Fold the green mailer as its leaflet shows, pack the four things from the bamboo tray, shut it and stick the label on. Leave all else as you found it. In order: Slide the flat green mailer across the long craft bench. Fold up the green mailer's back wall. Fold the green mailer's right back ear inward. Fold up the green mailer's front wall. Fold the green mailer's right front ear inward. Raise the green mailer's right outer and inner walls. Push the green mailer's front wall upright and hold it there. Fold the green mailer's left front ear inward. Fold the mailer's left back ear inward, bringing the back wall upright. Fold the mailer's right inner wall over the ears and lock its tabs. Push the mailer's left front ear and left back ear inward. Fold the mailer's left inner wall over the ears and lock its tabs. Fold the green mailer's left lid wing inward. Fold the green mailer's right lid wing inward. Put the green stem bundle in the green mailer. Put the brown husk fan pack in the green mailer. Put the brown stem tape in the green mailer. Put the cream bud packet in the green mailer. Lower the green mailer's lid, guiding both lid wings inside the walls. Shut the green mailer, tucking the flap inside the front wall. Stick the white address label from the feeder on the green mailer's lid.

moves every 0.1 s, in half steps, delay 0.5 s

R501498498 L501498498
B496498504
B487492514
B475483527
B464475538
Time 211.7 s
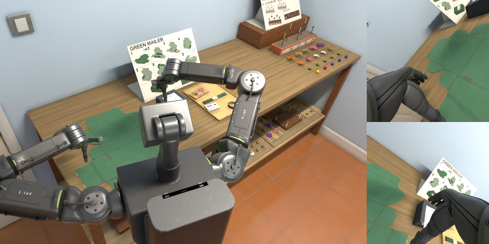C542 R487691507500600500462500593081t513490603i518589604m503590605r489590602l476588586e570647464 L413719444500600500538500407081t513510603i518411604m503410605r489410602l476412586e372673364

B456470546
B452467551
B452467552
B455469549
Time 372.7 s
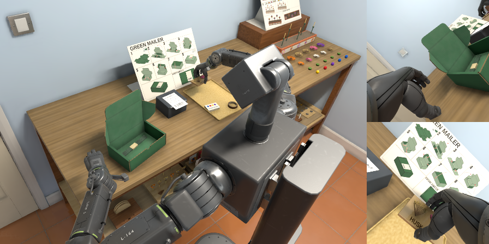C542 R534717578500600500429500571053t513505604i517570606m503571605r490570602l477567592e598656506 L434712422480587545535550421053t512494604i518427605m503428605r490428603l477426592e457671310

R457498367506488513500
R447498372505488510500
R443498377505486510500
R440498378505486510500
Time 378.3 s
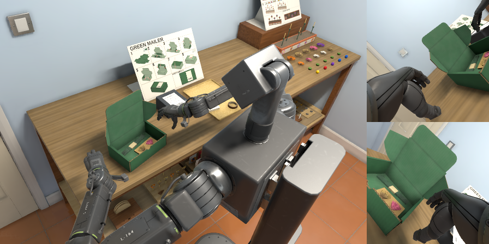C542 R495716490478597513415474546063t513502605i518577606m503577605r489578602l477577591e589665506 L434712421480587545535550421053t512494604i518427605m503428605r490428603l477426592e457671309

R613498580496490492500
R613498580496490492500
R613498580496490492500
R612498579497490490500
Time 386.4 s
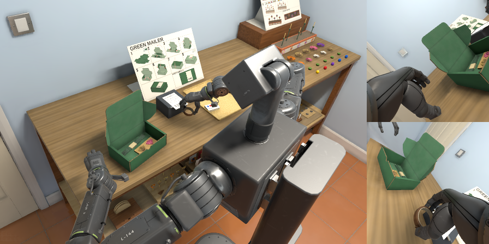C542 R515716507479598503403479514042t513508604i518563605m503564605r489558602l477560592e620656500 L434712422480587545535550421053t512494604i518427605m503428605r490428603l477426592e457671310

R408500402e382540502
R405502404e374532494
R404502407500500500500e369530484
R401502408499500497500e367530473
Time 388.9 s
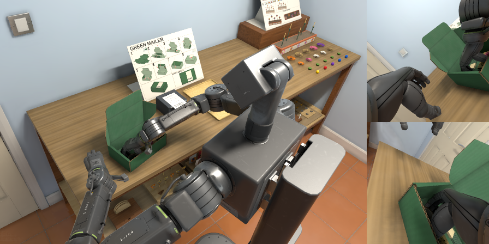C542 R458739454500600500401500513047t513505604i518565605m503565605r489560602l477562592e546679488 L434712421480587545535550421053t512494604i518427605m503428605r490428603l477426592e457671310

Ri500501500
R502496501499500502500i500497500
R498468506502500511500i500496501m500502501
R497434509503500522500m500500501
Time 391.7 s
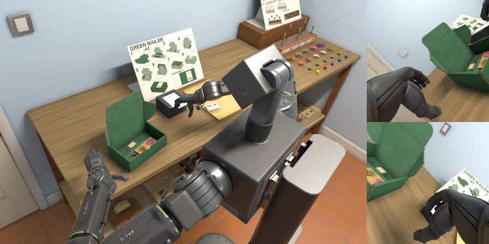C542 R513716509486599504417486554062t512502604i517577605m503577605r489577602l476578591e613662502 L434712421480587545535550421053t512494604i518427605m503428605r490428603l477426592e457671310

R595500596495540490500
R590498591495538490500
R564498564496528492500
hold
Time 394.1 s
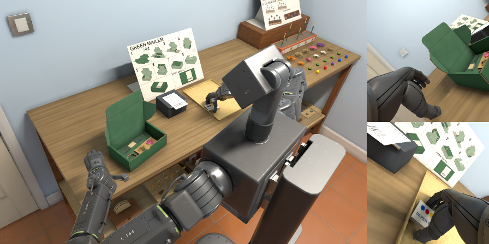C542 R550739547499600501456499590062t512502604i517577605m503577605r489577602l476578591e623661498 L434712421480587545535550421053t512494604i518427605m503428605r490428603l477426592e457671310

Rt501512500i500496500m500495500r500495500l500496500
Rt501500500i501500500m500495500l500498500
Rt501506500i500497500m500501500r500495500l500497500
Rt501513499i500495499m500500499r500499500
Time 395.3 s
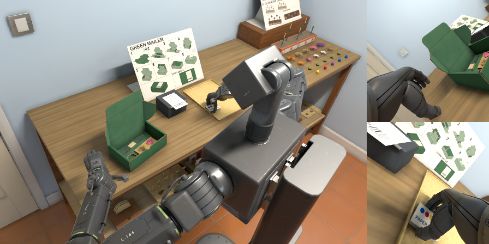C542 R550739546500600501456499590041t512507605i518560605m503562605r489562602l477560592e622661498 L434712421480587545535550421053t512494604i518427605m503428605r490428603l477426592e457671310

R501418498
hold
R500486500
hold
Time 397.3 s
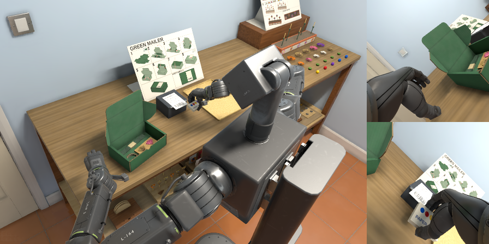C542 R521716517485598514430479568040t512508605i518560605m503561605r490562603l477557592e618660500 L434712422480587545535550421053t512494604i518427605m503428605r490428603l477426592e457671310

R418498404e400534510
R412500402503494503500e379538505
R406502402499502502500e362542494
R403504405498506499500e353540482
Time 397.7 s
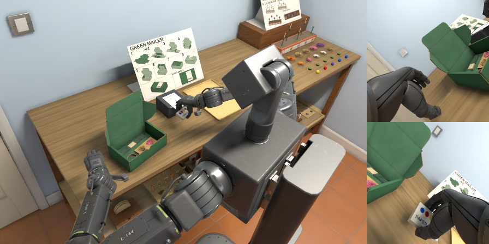C542 R509716503478596515422473556040t512508605i518560605m503561605r490562603l477557592e611664502 L434712422480587545535550421053t512494604i518427605m503428605r490428603l477426592e457671310

R399506414497508497500e352536469
R401512427496510494500e361526462
R417524448493512491500e385524458
R436540466490512486500t499517498m501495499r500496499e412520461
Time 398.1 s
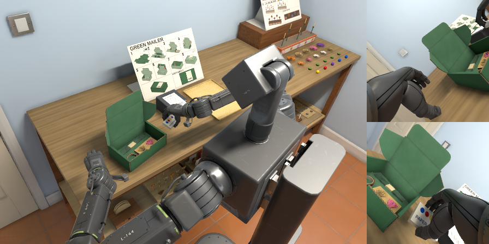C542 R494716487474595516419470549040t512508605i518560605m503561605r490562603l477557592e594670504 L434712422480587545535550421053t512494604i518427605m503428605r490428603l477426592e457671310

R459564485484514479500e433508469
R475580497481516476500e445496476
R490572505482512479500e461486486
R499554504485508484500e476488491
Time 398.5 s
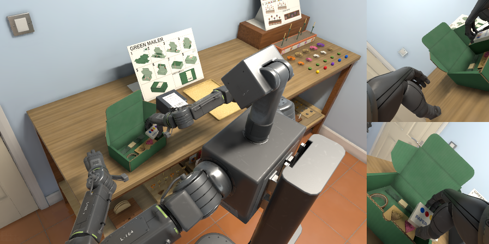C542 R475718472478596515421474555040t512508605i518560605m503561605r490562603l477557592e565677499 L434712421480587545536550421053t512494604i518427605m503428605r490428603l477426592e457671310

R501536503488502487500
R504528501490500488500t499513499i499493499m500496499r500497499
R504520499t500504500i500498500m500499500r500499500
R503510499497500497500t500499500i500501500m500501500r500501500l500501500
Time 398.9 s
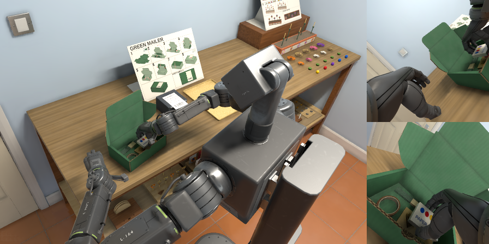C542 R469729470490599508423488563040t512508605i518560605m504561605r489561602l477557592e556678495 L434712421480587545535550421053t512494604i518427605m503428605r490428603l477426592e457671309

Rt500499500i500501500m500502500r500502500l500502500
Rt500499500i500502500m500502500r500502500l500503500
Rt500498500i500502500m500503500r500503500l500503500
Rt500495500i500507500m500507500r500507500l500507500
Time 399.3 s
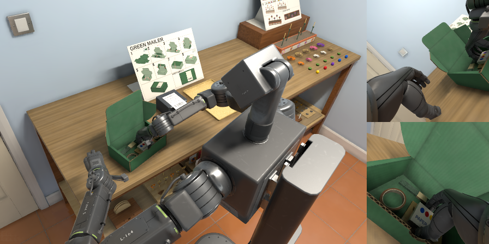C542 R470736470500600500424500564041t512508605i518561605m504561605r489561602l477557592e552677493 L434712421480587545535550421053t512494604i518427605m503428605r490428603l477426592e457671309

Rt500497500i500508500m500508500r500508500l500512500
Rt501501500i500507500l500512500
Rt501504500
hold
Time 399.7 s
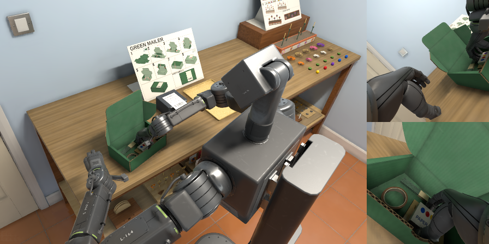C542 R469737470500600500424500565045t512506605i518562605m504563605r489563602l477560592e552677493 L434712421480587545535550421053t512494604i518427605m503428605r490428603l477426592e457671310

Rt500503500
R504494501501500503500
R504468499509498510500
R505436498517496519500e506466517
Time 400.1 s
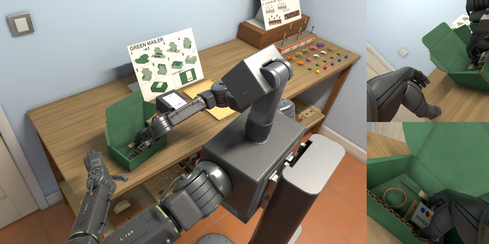C542 R469737470500600500424500565055t512504605i518571605m504571605r489571602l477573592e552677493 L434712421480587545535550421053t512494604i518427605m503428605r490428603l477426592e457671310

R510418495520492527500e509450522
R516416497520488527500e518448526
R525428503517488523500e531460526
R536442511515488518500
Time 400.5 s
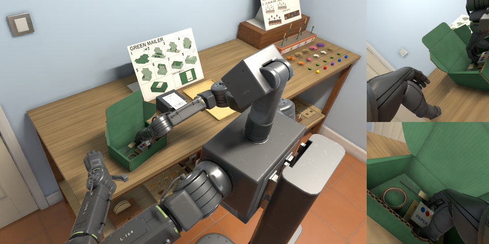C542 R470735470498600501423498564052t513507605i518571605m504572605r489572602l477574592e553677493 L434712421480587545535550421053t512494604i518427605m503428605r490428603l477426592e457671310

R554462522510490514500
R569474534507490509500t500502500i500498500m500497500r500497500l500499500 L501498504502498501500t500497500i500502500m500503500r500502500l500502500
R582484549505492508500t500508500i500492500m500492500r500492500l500493500e605486534 L481494527505488504500t500491500i500508500m500508500r500508500l500507500
R590488563507492511500t500511500i500488500m500488500r500488500l500490500e621484530 L461490554512476509500t500488500i500512500m500512500r500511500l500510500
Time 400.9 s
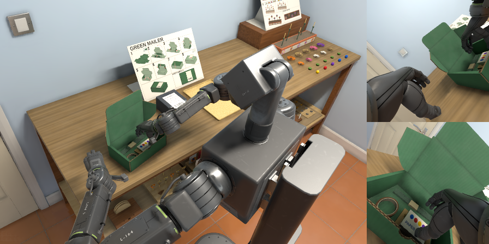C542 R470723470484598512422481559052t513507605i518571605m504572605r489572602l477574592e555670496 L434712421480587545535550421053t512494604i518427605m503428605r490428603l477426592e457671309

R590492575508494514500t500511500i500488500m500488500r500488500l500491499e636484524 L446488576515468512500t500488500i500512500m500512500r500512500l499510499
R587492583511494517500t500511500i500487500m500488500r500487500l500491499e640484513 L439486584516464514500t500490500i500512500m500512500r500513499l499510500
R585492587512494519500t500511500i500494500m500490500r500494500l500489500 L439486586518464515500t500490500i500511500m500511500r500511499l500511500
R575490587511496521500t500507500i500494500m500495500r500494500l500495500 L437486585518464515500t500492500i500506500m500505500r500506500l500505500
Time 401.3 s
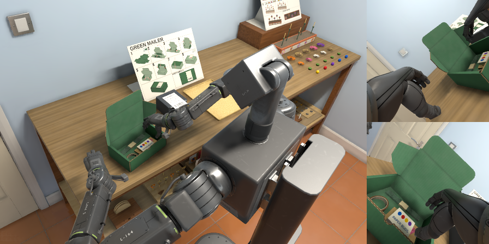C542 R479716474476596516420471553050t513508605i518570605m504570605r489570602l477573592e565667502 L434712422479586546536550421051t512492604i518429605m503429605r490429603l477427592e457671310

R528488585514502520500t500504500i500496500m500497500l500495500 L439486584518464515500t500497500i500505500m500504500r500503500l500505500
R475486580514508520500t500503499i500496499l500497500 L441486580517464513500i500502500m500501500l500503500
R433484578514510520500t501508497i500495498m500496499e452512504 L458492557512474509500t501492497i500507498m500504499
R415484575514512520500t500502500i500499500m500499500e434514506 Lt500498500i500501500m500501500
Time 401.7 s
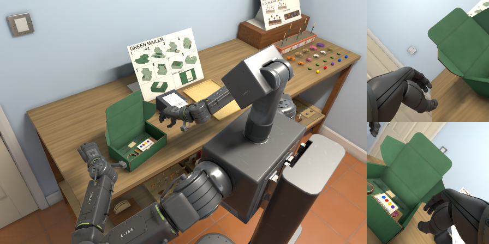C542 R495714489465591521422459547018t513523605i518554606m504553606r489554603l477558592e593663506 L422710436464580548547560435019t512477605i518446606m503446605r490446602l477443592e455687324

R414480573514514520500i500501501e427516503 L495498509503494503500t501494498i500503499m500502499
R414478571516514521500t499497501e423520500 Lt501488496i499506498m500503499
R414480573515514523500e419522496 Lt500502501i500498500m500499500
R417482570514514520500
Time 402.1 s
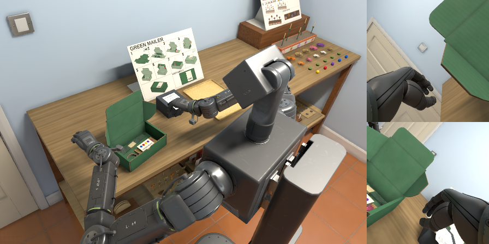C542 R497713502456586527427448545009t513528604i518549605m504551605r489551603l477553592e601664505 L413708449451573547553568449011t512473604i518450606m503449605r490449602l477447592e457696339

R442488549510510514500
R470492523 L501498498
hold
hold
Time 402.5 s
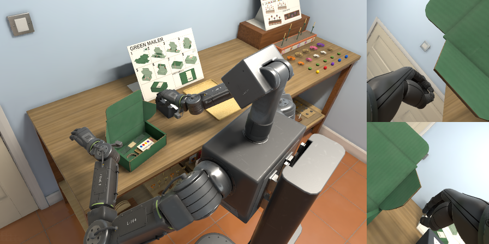C542 R480709517449576539439436546008t513529604i518550606m504550605r489551603l477552592e587667505 L411708451448572546554570453000t513464602i517454604m503452604r490449602l477448592e458699345

hold
hold
hold
hold
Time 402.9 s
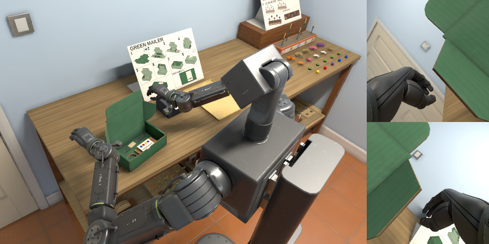C542 R472708524446572544444430545009t513528604i518550606m504550605r489551603l477552592e581669505 L411708451448572546554570453008t513471604i518450605m503450605r490449602l477448592e458699345

L500498500
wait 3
L503498499
hold
hold
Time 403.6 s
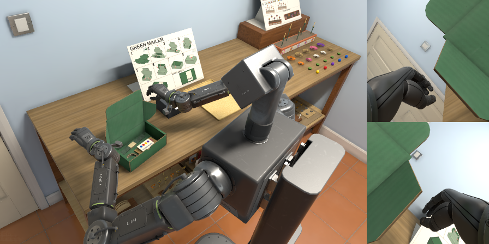C542 R472708524446571544445430545009t513528604i518550606m504550605r489551603l477552592e581669504 L411708451448572546554570453008t513471604i518450605m503450605r490449602l477448592e458699345

R491498484 L513498511e498498512
R484498469 L527498520
R486500452 L543498522
R493500442 L555500514
R500498436 L562500510
R503498435 L565498509
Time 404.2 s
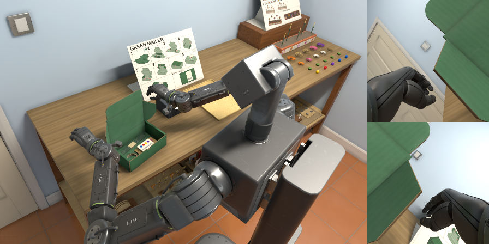C542 R472708524446571544445430545009t513528604i518550606m504550605r489551603l477552592e581669504 L411708451448572546554570453008t513471604i518450605m503450605r490449602l477448592e458699345

R496498435e477508494 L563498515
R490500439e469506493 L559500519
R488500451 L544500518
R489500466 L531498515
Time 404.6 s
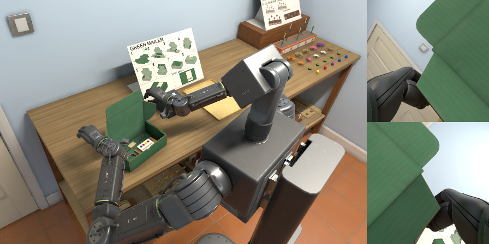C542 R470708516446571544445430545009t513528604i518550606m504550605r489551603l477552592e578670504 L418708455448572546554570453008t513471604i518450605m503450605r490449602l477448592e459701347

R489498477 L520498514
R491498484t500501500 L517498513
R493498489
hold
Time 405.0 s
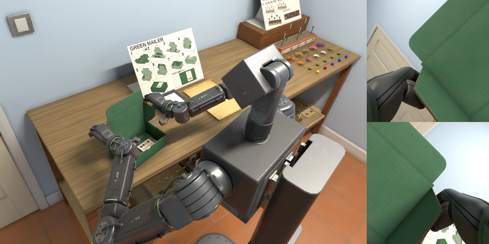C542 R469708505446571544445430545009t512528604i518550606m504550605r489551603l477552592e573672503 L429708458448572546554570453008t513471604i518450605m503450605r490449602l477448592e463705351

R498498493 Lt499500500
L506498502
hold
hold
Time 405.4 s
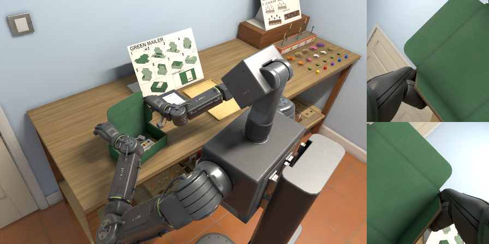C542 R467708502446571544445430545008t512529604i518550606m504550605r489551603l477552592e571673502 L431708460448572546554570453008t513471604i518450605m503450605r490449602l477448592e464706353

R506502489510500508500t501499501 L512502496505500510500t501500500
R513504483517500517500 L516504491512498519500i500499501e517516489
R519508477526500527500i500501499 L522506487518498526500e526524482
R522510476529500532500e512560479 L525508484522498532500e533528480
R527514474526500529500t500500499e520568475 L528510482521498529500i501501500
R530516471520500520500i501500500e526566475 L528514481518500526500
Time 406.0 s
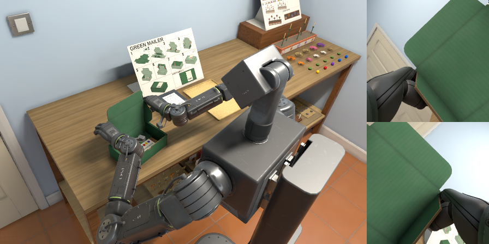C542 R467708502444570544446429545008t512529605i517550606m504550605r489551603l477552592e572673502 L432708460448571548554571454008t512471604i517450605m503450605r490449602l477448592e464706353

R533520469516500510500t500500499e530556477 L531516479513500517500i501501499
R535522468512498502500e533548480 L532520476504500512500
R537528469512496496500i501498500e538538484 L533522474497502508500i500501499
R536530471516492491500t500505498i500498499m500499499e539530487 L531524473492504510500
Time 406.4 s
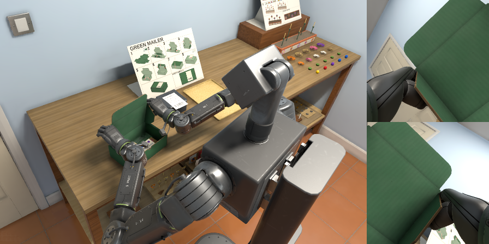C542 R470708499435556551457417536009t513528605i517551605m504550605r489551603l477552592e573678500 L434708457439557554544582463009t513471604i517449606m503450605r490449602l477448592e467709350

R535534474520490486500t501513496i500495498m500497498e535518492 L530526475487506512500
R532536476521488484500t502519493i499491497m500495498 L529528474484508515500
R530540477521488484500t502520491i500489497m500494498 L528530476482510515500t500501500
R525542477523488485500i500491497 L525532477482510515500
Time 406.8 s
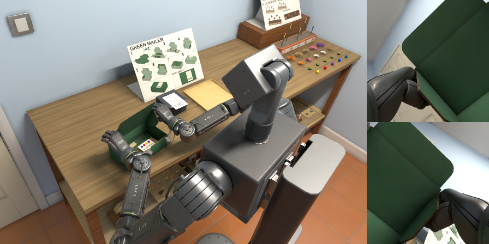C542 R476712494431547555462412528010t513528604i518551605m504550605r489551603l477552592e581689496 L440711453434547559535588469009t513471604i518450605m503450605r490449602l477448592e472713344

R521542482527486484500t499487505i501502502m500505502 L525534479484510515500t501500500i500500501
R518540485531484484500t499486505 L522536480483510517500t500499500i500499501
R515526493526488486500 L519538483481512523500
R512510502i501501500 L514536486480514527500i501499500
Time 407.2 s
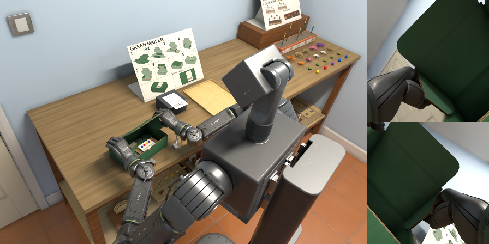C542 R481716491431547555455413518000t514541600i517548604m504546604r489551603l477552592e586691496 L444715449434547559529588462008t513471604i518451605m503450605r490449602l477448592e473712339

R512494513499500496500 L507522488484510520500
R513484524486506497500 L498508489
R516480531478510496500 L487494484495498496500
R517480534478510496500 L477484481498494487500
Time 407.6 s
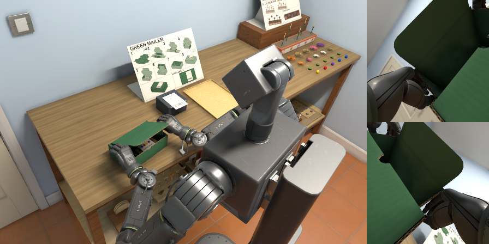C542 R485723489430545556447415502005t513532604i517550606m504549605r489551603l477552592e589691496 L447720445434546559518586453008t513471604i517451606m503450605r490449602l477448592e472710334

R513486524i500499500 L470480476499490478500
R507492511492504499500 L470480478502490477500i499500500
L478486484502492484500
hold
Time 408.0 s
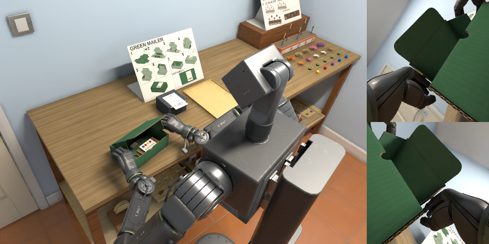C542 R487722492431547555445417503009t512529604i518550606m504550605r489551603l477552592e592689497 L447724443433544559507584446008t513471604i518450606m503450605r490449602l477448592e471709330

hold
hold
hold
hold
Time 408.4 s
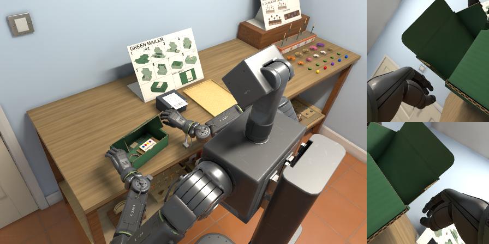C542 R489720495434553553444418512008t512529604i518550606m504550605r489551603l477552592e595687498 L442721439436552556520582447008t513471604i518450606m503450605r490449602l477448592e469706327

hold
hold
R502500501
hold
hold
R503498499
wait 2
R505478504493492491500t500494500i500505500m500505500r500505500l500505500e512466515 L491492497492498486500t500506500i500495500m500494500r500495500l500495500e480482501
R508456507483484481500t500489500i500511500m500511500r500509500l500509500 L482486496484496473500t500512500i500489500m500489500r500490500l500491500
